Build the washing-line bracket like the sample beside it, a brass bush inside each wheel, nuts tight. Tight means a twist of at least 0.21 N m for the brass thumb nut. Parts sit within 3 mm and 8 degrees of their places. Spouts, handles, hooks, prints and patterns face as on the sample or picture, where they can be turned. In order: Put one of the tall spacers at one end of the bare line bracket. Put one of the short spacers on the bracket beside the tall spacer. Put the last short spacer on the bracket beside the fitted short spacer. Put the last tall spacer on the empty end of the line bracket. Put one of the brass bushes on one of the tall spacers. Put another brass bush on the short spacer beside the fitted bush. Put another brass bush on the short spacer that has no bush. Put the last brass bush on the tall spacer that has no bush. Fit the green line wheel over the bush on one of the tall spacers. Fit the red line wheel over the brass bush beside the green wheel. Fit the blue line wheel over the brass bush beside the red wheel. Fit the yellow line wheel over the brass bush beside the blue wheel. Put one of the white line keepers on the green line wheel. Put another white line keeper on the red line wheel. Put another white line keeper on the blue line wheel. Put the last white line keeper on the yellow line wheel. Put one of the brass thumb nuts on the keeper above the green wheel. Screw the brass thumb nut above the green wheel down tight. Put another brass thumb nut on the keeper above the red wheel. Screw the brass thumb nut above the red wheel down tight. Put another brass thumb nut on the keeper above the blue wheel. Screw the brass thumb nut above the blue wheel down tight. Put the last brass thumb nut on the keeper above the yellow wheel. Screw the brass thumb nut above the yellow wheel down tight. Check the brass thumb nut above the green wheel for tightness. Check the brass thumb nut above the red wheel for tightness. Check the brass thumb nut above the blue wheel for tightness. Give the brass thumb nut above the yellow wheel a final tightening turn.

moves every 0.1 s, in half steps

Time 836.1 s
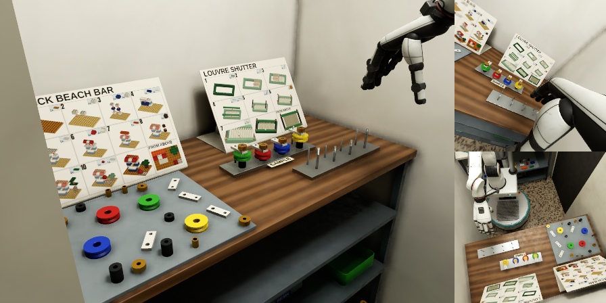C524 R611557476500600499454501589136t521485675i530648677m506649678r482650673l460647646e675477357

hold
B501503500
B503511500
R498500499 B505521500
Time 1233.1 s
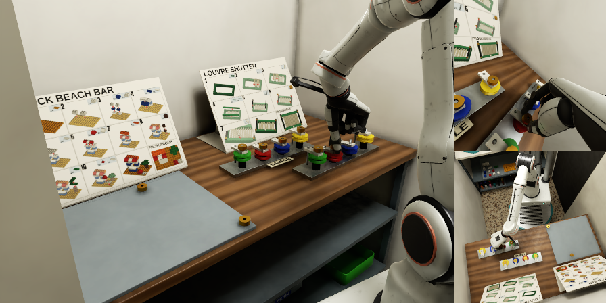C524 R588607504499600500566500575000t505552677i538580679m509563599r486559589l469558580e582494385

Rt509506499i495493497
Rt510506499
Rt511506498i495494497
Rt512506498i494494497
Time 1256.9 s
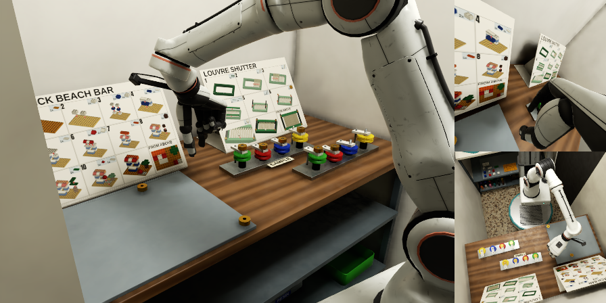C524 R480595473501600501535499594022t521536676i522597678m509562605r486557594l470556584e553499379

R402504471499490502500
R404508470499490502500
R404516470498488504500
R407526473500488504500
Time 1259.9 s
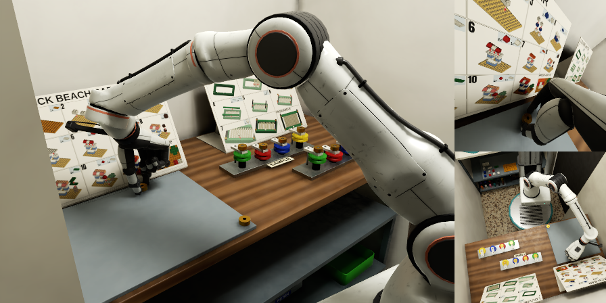C524 R445618462500600500523500597011t522544676i522591678m509562605r486557594l470556584e529517383

Rt500504500i501496500
Rt499500500i500499500
Rt500503499i500496499m500500499r500501499l500500499
Rt501507498i501492498m500499495r500500496l501500496
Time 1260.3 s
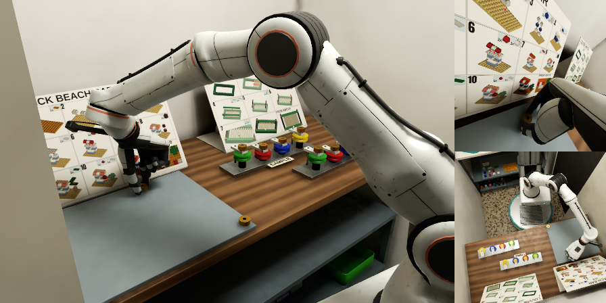C524 R445618462500600500523500597010t521545677i522590678m509562605r486557593l470556584e529517383

Rt501509497i501491497
Rm500500495r500500496l501501496
Rt501510498i501491498m500500495r499500496l501501496
Rr499500496
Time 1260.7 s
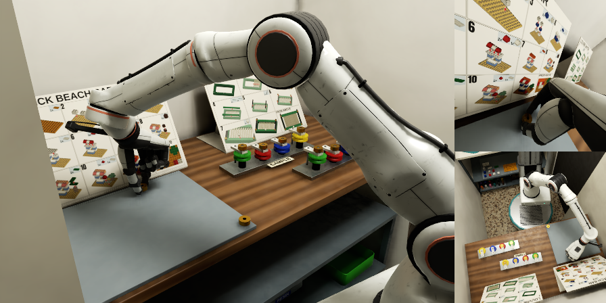C524 R445618462500600500523500597008t521546676i522588678m509562599r486557588l470557579e529517383

Rm500500496r500501496l500501497
Rm500500496r500501496l500501497
hold
Rm500500496r499501496l500501497
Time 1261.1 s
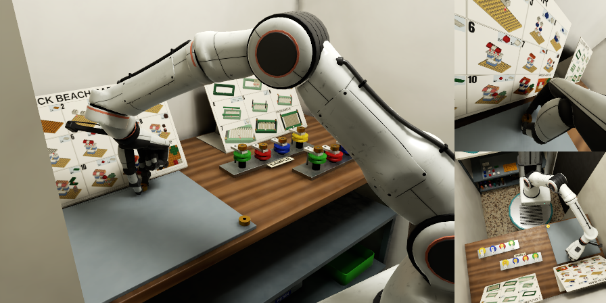C524 R445618462500600500523500597008t521546677i522588678m509562594r486557583l470558575e529517383

R504498500
Rt502510497m500501497r500502498l500501498
hold
Rm500502498r500502499
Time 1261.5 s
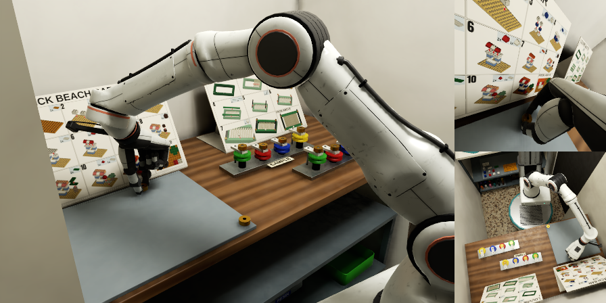C524 R446618462500600500523500597008t522546676i522589678m509563590r486559580l469559572e529517383

hold
R502492501
R502480501
R506460501
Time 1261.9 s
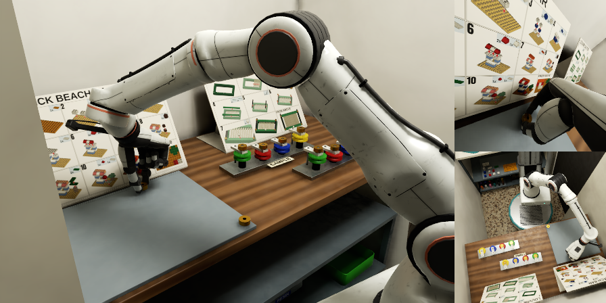C524 R445616462500600500523500597009t522546676i522589678m509564589r486560580l469559572e529516383

R514440502
R529428508
R552426516500504500500
R574436525500508500500
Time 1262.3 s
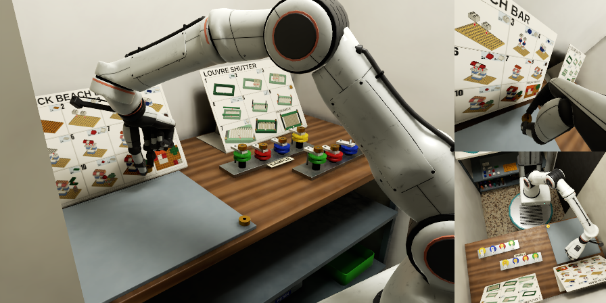C524 R451602464500600500524500597009t522546676i522589678m509564589r486560580l469559572e536510382

R589454530500510500500
R596468530500510500500
R598480531500510500500
R601488535501510498500
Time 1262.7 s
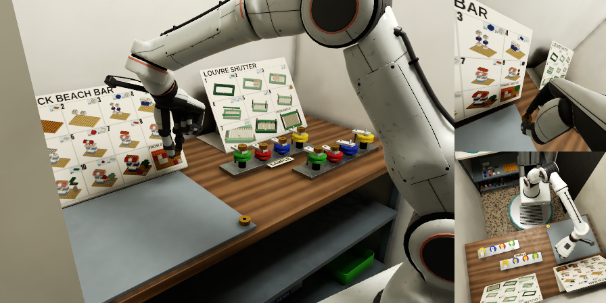C524 R471595471499600500531500595009t522546676i522589678m509564589r486560580l469559572e548502380

R601494535501510498500
R601496535501510498500
R601496533501508498500
R599498532501508498500
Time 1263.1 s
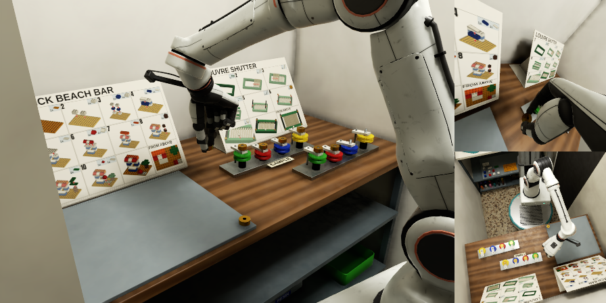C524 R493594479499600500537500593009t522546676i522589678m509564589r486560580l469559572e558497379

R601498533501510498500
R599498534501510498500
R599498534501510498500
R601498533501510498500
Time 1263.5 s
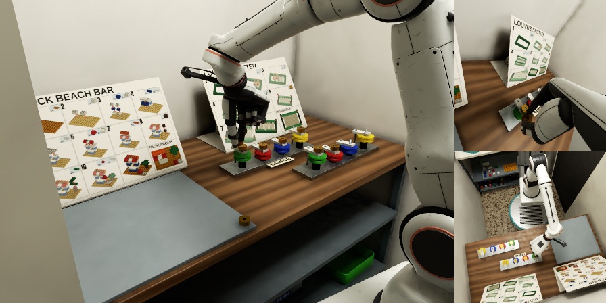C524 R515594487499600500544500590009t522546676i522589678m509564589r486560580l469559572e566494378

R601498533500510500500
R599496532501510498500
R599496534501510498500
R599498532501510498500
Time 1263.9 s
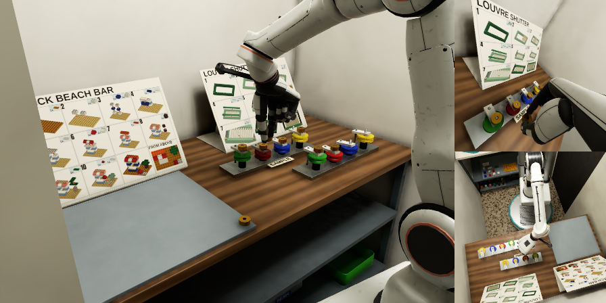C524 R537594494499600500550501586009t522546676i522589678m509564589r486560580l469559572e572493378

R599498532501508498500
R599498534501508498500
R599498534501510498500
R601498533503510499500
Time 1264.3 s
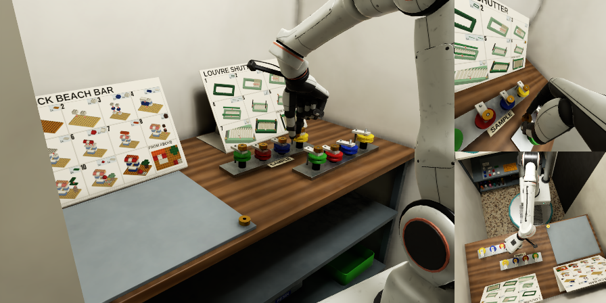C524 R558594502499600499556501583009t522546676i522589678m509564589r486560580l469559572e577493380

R601496533503510499500
R599496532501510498500
R597498533502510496500
R599498534502510496500
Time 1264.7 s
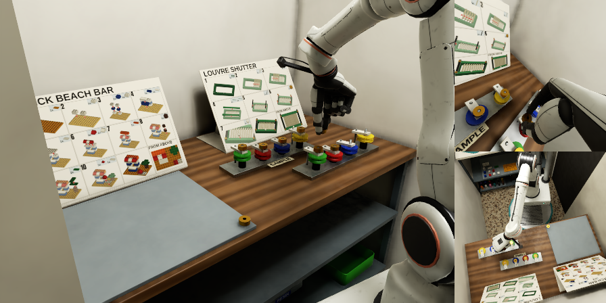C524 R580594509499600499562501579009t522546676i522589678m509564589r486560580l469559572e581494384

R599498532501510498500
R593504531503508499500
R581516529
R561528520
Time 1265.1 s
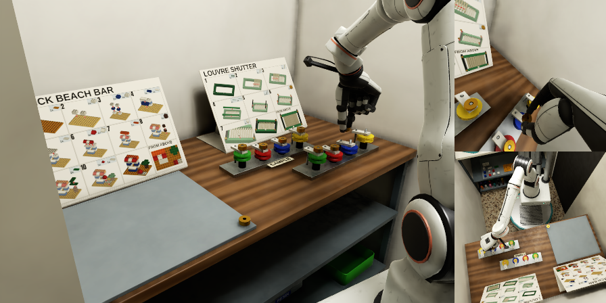C524 R601596516499600499566501575009t522546676i522589678m509564589r486560580l469559572e586496391

R531532509
R508526501
hold
R498500499t502509498i501490497r499501499
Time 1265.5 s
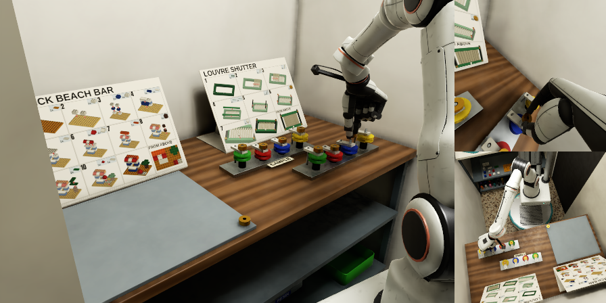C524 R605602518500600500566500575009t522546676i522589678m509564589r486560580l469559572e587498393

hold
hold
hold
hold
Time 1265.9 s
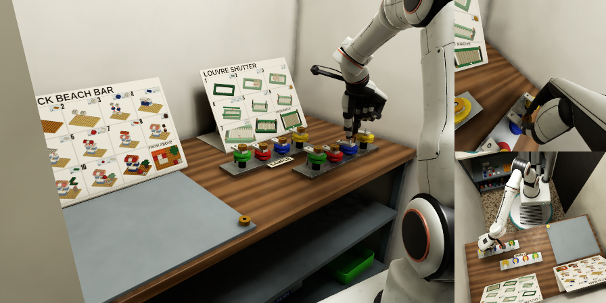C524 R605602518500600500566500575009t522546677i522588678m509564589r485561579l469559572e587498393

R497498497
hold
hold
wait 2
R500502496498500499500
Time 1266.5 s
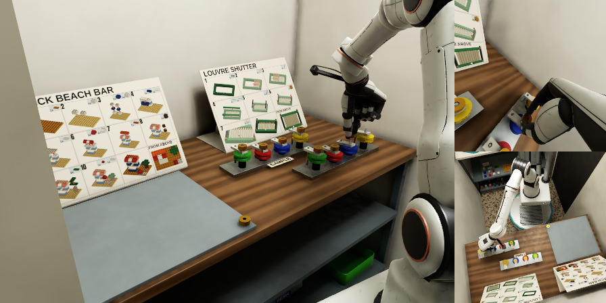C524 R604602518500600500566500575009t522546677i522588678m509564589r485561579l469559572e587498393

R500506496
R499508497
R499504497
R499502497
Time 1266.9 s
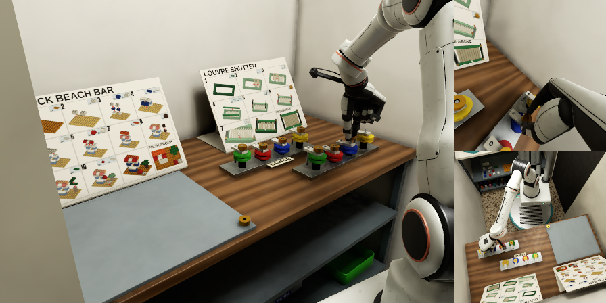C524 R604604517500600499566500575009t522545677i522588678m509564589r485561579l469559572e587498394

R501502498
R501502498
R501502498
R499504497
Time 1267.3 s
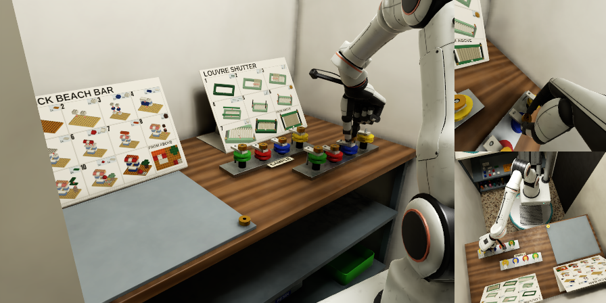C524 R604604517500600499566500575009t522546677i522588678m509564589r485561579l469559572e587498394

R499506497
R501506498
R501504498
hold
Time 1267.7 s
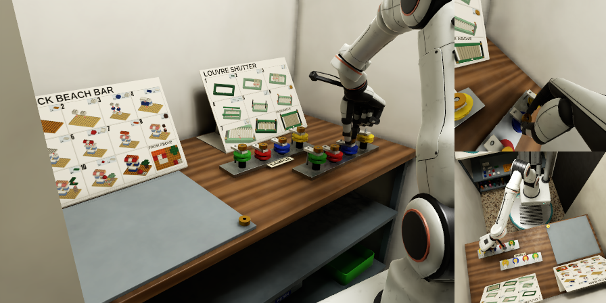C524 R604606517500600499566500575009t522545677i522588678m509564589r485561579l469559572e587499395

R499500497
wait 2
Rt501506498i501494498m500500502r500500501l500500501
Rt500496500i500504500m500500503r500499503l500499502
Rt498495500i501504500m500499504r500499503l501499503
Rt493497500i507503500m500499504r500499503l501499503
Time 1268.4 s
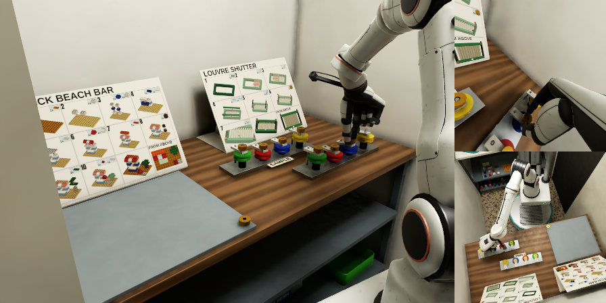C524 R604606517500600499566500575013t522543676i522591678m509564592r486560582l469558574e587499395

Rt486502500i513498500r500500503l501500503
Rt483507500i516493500m500500502
Rt488509500i512491500m500500502r500500502l501500502
Rt497509500i504491499
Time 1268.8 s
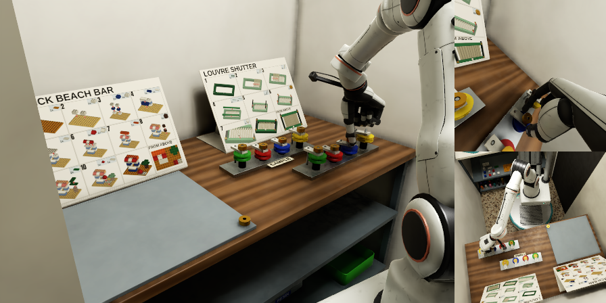C524 R604606517500600499566500575006t504547677i540586678m509563595r486559585l469558577e587499395

Rt505511499i496490498m500500502r500499501
Rt509511499i494489497r500499501
Rt510507499i495493498l500500501
Ri495493498m500500501r500500501
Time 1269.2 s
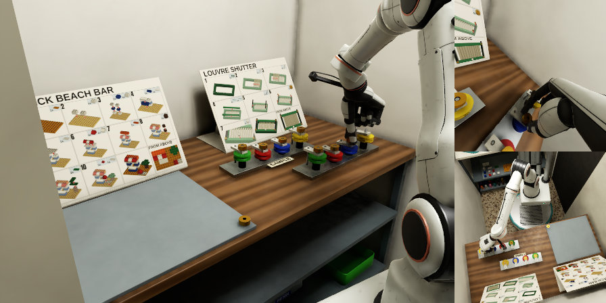C524 R604606517500600499566500575000t506552677i538581678m509563597r486558587l469558578e587499395

Rt510506499i494494498
Rt511506498i494494497
Rt513507498i494493497
Rt514508497i493493496
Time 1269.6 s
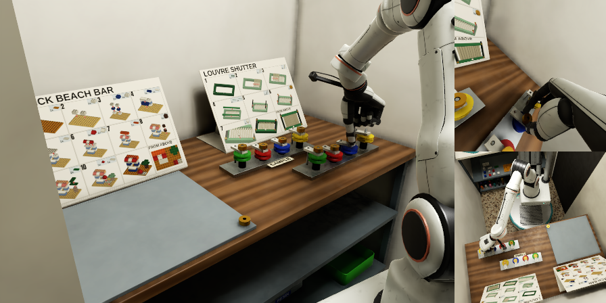C524 R604606517500600500566500575004t510548677i533585678m509563598r486559587l469558579e587499395

Rt514509497i493492496r500500501
Rt512511497i493490497m500500501
Rt510512497i496489497
Rt503500500i497500500l501500501
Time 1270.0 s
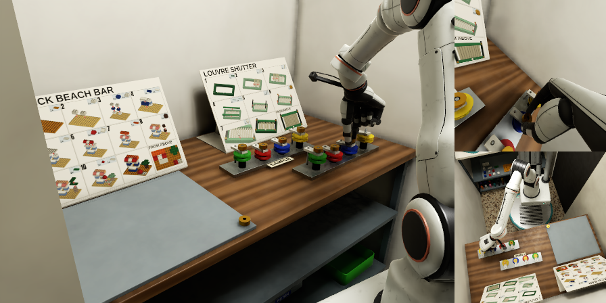C524 R604606517500600499566500575009t522545677i522589678m509563598r486559588l469558579e587499395

Rt500497499i499503499
Rt499496499i500504499
Rt495497500i504502500
Rt488501500i511499500
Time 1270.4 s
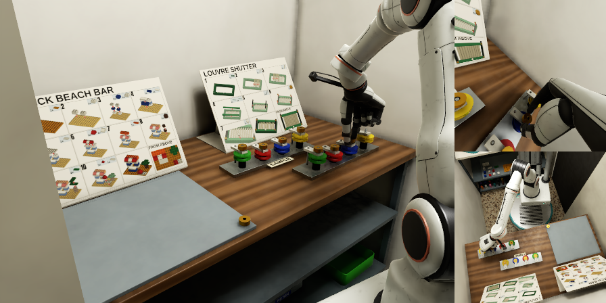C524 R604606517500600499566500575015t521541676i523592678m509563599r486559588l469558580e587499395

Rt484506500i516495500
Rt485509500i514492500
Rt493509500i507492500
Rt502510500i499490499
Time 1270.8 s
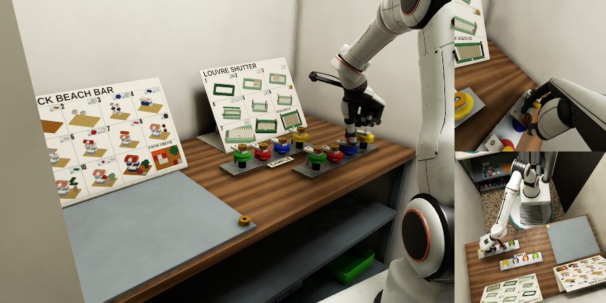C524 R604606517500600499566500575003t503549677i541585678m509563599r486559588l469558580e587499395

Rt508511499i494489498
Rt510508500
Rt510506499
Rt510506499i495494497
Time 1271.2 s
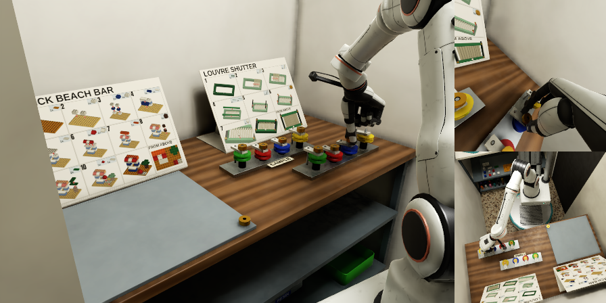C524 R604606517500600499566500575000t507552677i537581678m509563599r486559588l469558580e587499395

Rt510506498i494494497
Rt511507498i493494497
Rt512507497i493493496
Rt512508497i493492496
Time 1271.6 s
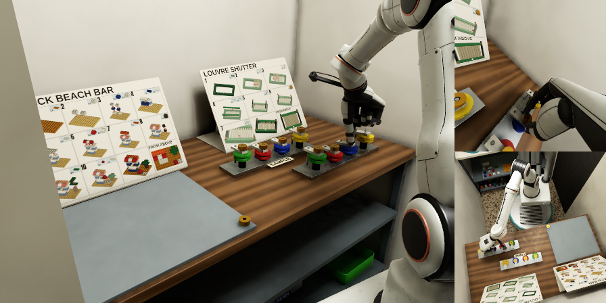C524 R604606517500600500566500575005t512548677i530586678m509563599r486559588l469558580e587499395

Rt512510497i494491497
Rt511511497i496490497
Rt505500500i497501500
Rt502497499i498502499
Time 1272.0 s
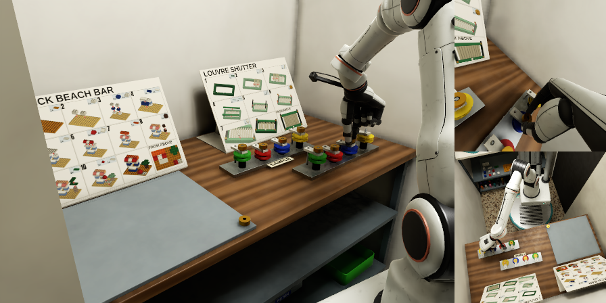C524 R604606517500600499566500575009t521545677i523588678m509563599r486559588l469558580e587499395

Rt501495499i499504499
Rt498497500i502503500
Rt492499500i509501500
Rt485504500i514497500
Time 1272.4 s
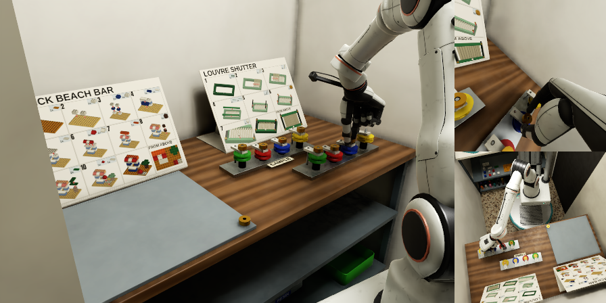C524 R604606517500600499566500575015t519541677i526592678m509563599r486559588l469558580e587499395

Rt484508500i515493500
Rt489509500i509492500
Rt499510499i502491499
Rt506511499i496489498
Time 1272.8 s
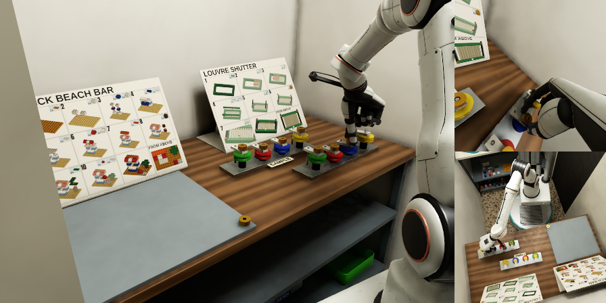C524 R604606517500600499566500575001t503551677i540583678m509563599r486559588l469558580e587499395

Rt509511499i494489498
R501498498t509507500i495493498
Rt510506499
Rt511506499i495494497
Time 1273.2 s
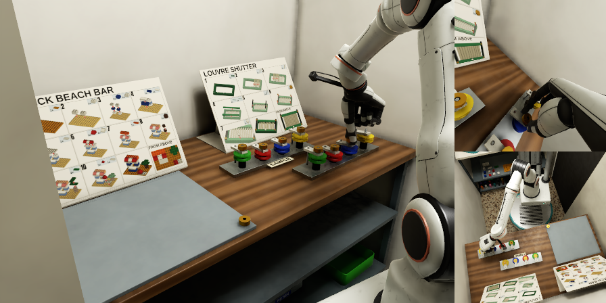C524 R604606517500600500566500575000t506552677i537581678m509563599r486559588l469558580e587499395

Rt512506498i494494497
Rt513507498i493494497
Rt514508497i493493496
Rt513509497i493491497
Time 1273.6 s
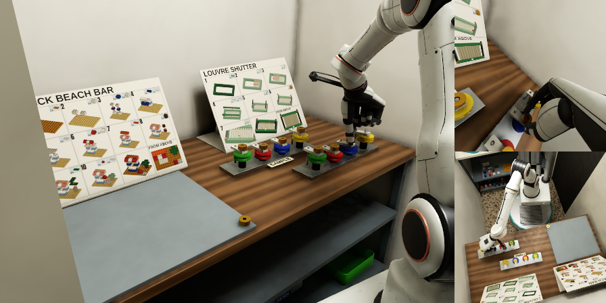C524 R604606517500600499566500575006t513547677i530586678m509563599r486559588l469558580e587499395

Rt512510497i494490497
Rt510512497
Rt504499500i497501500
Rt502496499i499504499
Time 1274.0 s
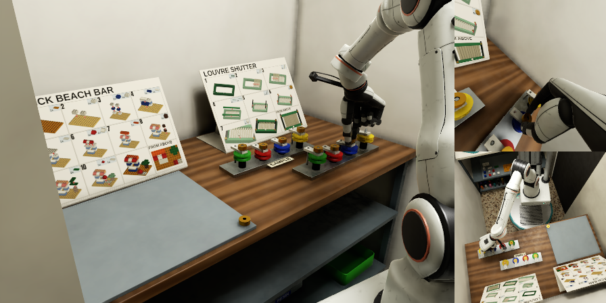C524 R604606517500600500566500575010t522545677i522589678m509563599r486559588l469558580e587499395

Rt500496499i500504499
Rt494498500i506502500
Rt487502500i512499500
Rt483507500i516494500
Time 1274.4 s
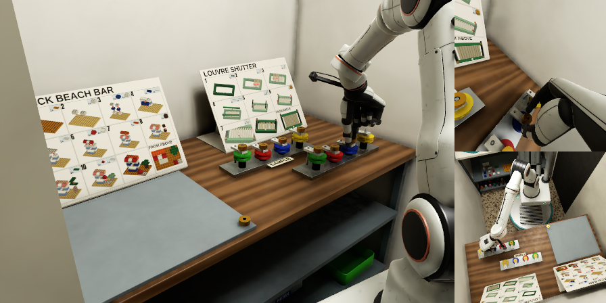C524 R604606517500600499566500575014t516542677i529592678m509563599r486559588l469558580e587499395

Rt486508500i513492500
Rt495509500i505491500
Rt504510499i498490498
Rt509512499i494488497
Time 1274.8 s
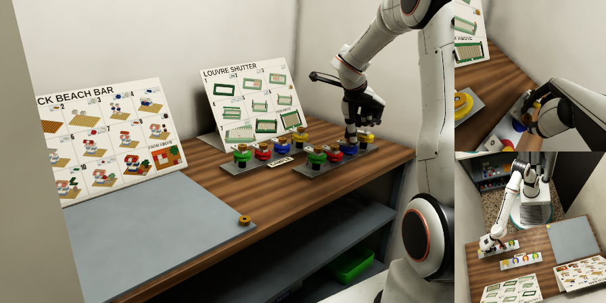C524 R604606517500600499566500575000t504552677i540581678m509563599r486559588l469558580e587499395

Rt510507500i495492498
Ri495493498
Rt510506498i494493497
Rt511506498i493494497
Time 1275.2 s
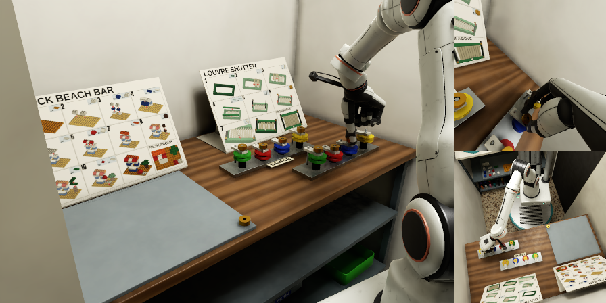C524 R604606517500600499566500575000t507551677i536582678m509563599r486559588l469558580e587499395

Rt513506498i493494497
Rt513508498i493493497
Rt513509497i493492496
Rt513510497i494491497
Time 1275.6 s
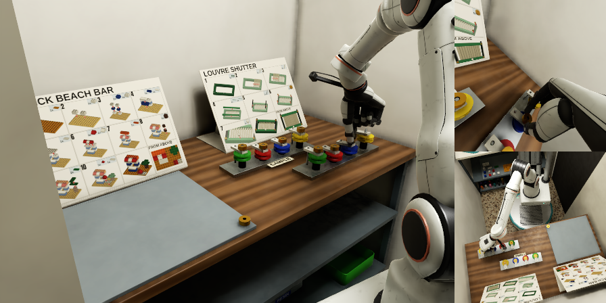C524 R604606517500600499566500575007t514546677i528587678m509563599r486559588l469558580e587499395

Ri496490497
Rt505500500i497500500
Rt502497499i498503499
Rt501496499i499504499
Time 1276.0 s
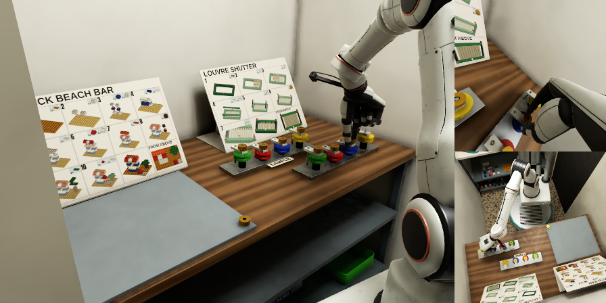C524 R604606517500600499566500575011t522544677i522590678m509563599r486559588l469558580e587499395

Rt497497500i503503500
Rt490500500i510500500
Rt484505500i515495500
Rt484509500i515492500
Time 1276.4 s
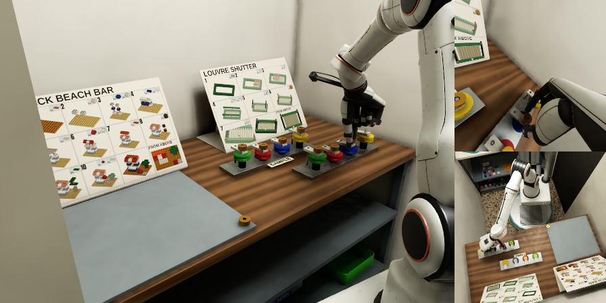C524 R604606517500600499566500575013t512543677i532590678m509563599r486559588l469558580e587499395

Rt491509500i508492500
Rt500510500i500491499
Rt508511499i495489498
Rt509511498i494489497
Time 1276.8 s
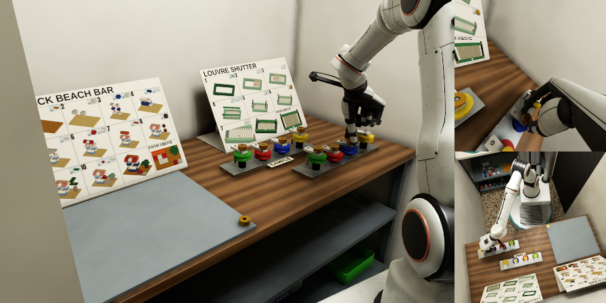C524 R604606517500600499566500575000t505553677i539581678m509563599r486559588l469558580e587499395

Rt510507499i495493498
R501500498t510506499i495493497
Rt512506499i495494497
Rt513506498i494494497
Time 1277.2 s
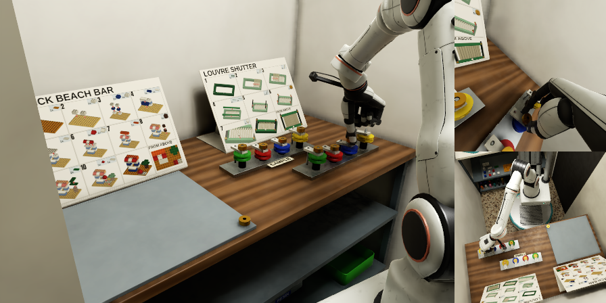C524 R604606517500600500566500575001t507551677i535583678m509563599r486559588l469558580e587499395

Rt514507498i493493497
Rt514508497i493492496
Rt513510497i493491497
R499498497t512511497i495490497
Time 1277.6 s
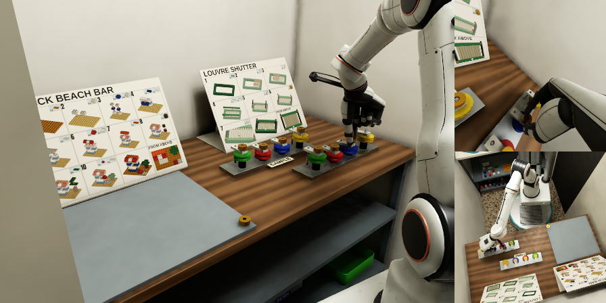C524 R604607517500600500566500575008t516546677i527587678m509563599r486559588l469558580e587499395

Ri496490497
Rt503498499i497502499
Rt501496499i499504499
Rt499496500i502504500
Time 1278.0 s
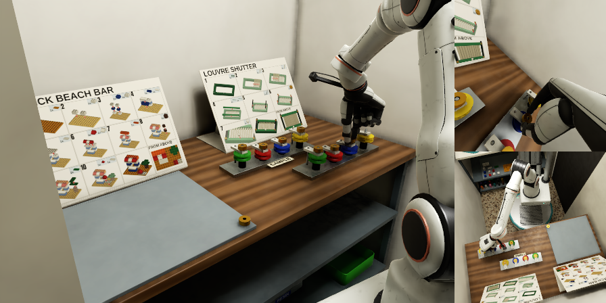C524 R604607517500600499566500575012t522543676i522590678m509563599r486559588l469558580e587499395

Rt493498500i507502500
Rt486503500i513497500
Rt483508500i515493500
Rt488509500i511492500
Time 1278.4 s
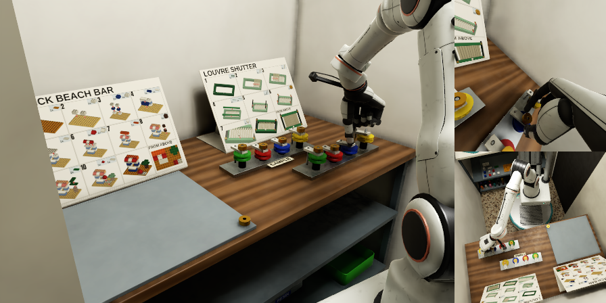C524 R604607517500600499566500575010t508545677i535589678m509563599r486559588l469558580e587499395

Rt497509500i504492500
Rt505510499i497490498
Rt509511499i494488497
Rt510507500i495492498
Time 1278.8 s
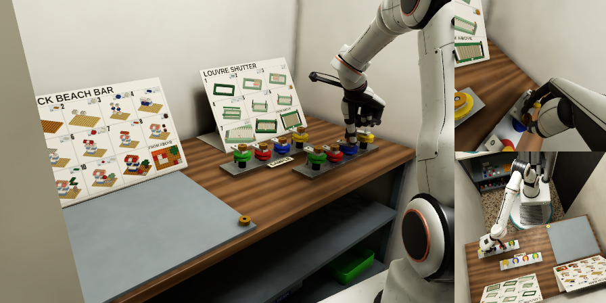C524 R604607517500600499566500575000t505552677i538581678m509563599r486559588l469558580e587499395

hold
Rt511506499i495493497
Rt512506498i494493497
Rt513506497i492494496
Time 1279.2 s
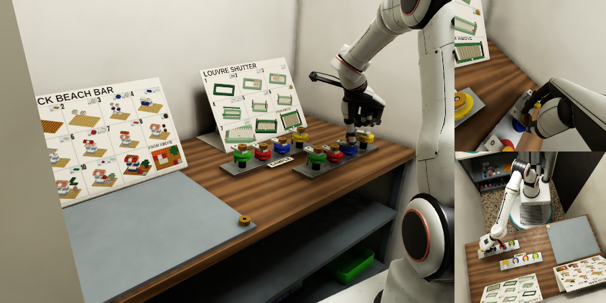C524 R604606517500600499566500575002t508550677i535584678m509563599r486559588l469558580e587499395

Rt513508497i492493496
Rt513509497i493491496
Rt511511497i494490497
Rt509512497
